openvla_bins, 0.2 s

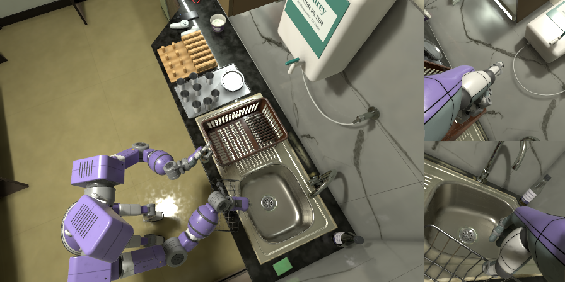R 145 316 1297, 7 32 94, 100 2 -8, 36, tips 15 21 124, 24 72 125, 6 72 125, -10 41 66. L 23 76 1204, 97 19 -15, -23 93 -29, 0, tips 65 -95 80, 22 -40 60, 5 -39 60, -12 -37 51. Base. Camera 2293, -2 -35 -94

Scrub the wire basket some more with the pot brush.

127 127 131 128 130 131 94 128 128 128 128 128 128 128 128 128 128 128 128 128 128 128 128 128 128 0 128 128 128 128 128 128 128 128 128 128 128 128 128 128 128
